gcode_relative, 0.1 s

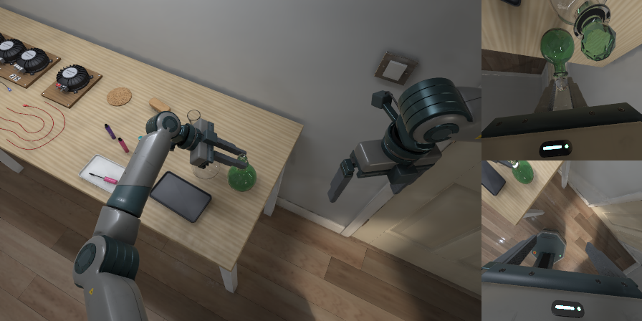R 503 -141 344, 0 0 -100, 0 -100 0, 128. L 733 89 146, -8 -76 -65, 99 -10 0, 31. Camera 275 156 922, 50 -7 -86, -14 -99 0

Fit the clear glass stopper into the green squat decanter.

T2 G91 G1 X0.0 Y-0.1 Z0.0 A0.2 B0.1 C0.0 S54.1
